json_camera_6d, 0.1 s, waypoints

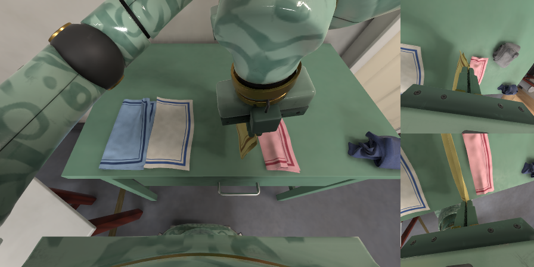R 105 -8 294, 25 42 87, 97 -12 -21, 3. L 104 -199 402, 26 49 83, 97 -13 -22, 3. Base. Head 0 60. Camera 1187, 0 -50 -87
{"right": {"position": [0.105, -0.008, 0.294], "rotation": [-0.016, -0.897, 0.442, 0.969, -0.123, -0.215], "gripper": 0.003}, "left": {"position": [0.104, -0.199, 0.402], "rotation": [-0.003, -0.860, 0.510, 0.966, -0.134, -0.221], "gripper": 0.003}, "base": [0.000, 0.000, 0.000], "head": [0.001, 1.047]}

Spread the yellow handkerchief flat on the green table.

{"right": {"position": [0.104, -0.007, 0.294], "rotation": [-0.015, -0.896, 0.444, 0.968, -0.124, -0.217], "gripper": 0.006}, "left": {"position": [0.103, -0.200, 0.403], "rotation": [-0.006, -0.861, 0.509, 0.965, -0.138, -0.222], "gripper": 0.006}, "base": [-0.014, -0.017, 0.000], "head": [0.001, 1.037]}
